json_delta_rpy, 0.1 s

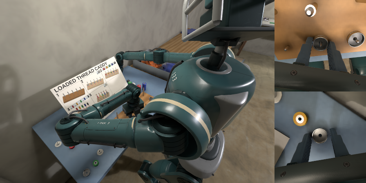R 679 -169 17, 22 22 -95, 70 -72 -1, 38. L 301 65 37, 0 0 -100, -36 -93 0, 30. Base. Camera 13 424 656, 44 -60 -67, -81 -59 0

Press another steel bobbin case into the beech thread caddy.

{"right": {"grip": 0.16}, "left": {"grip": 0.40}}
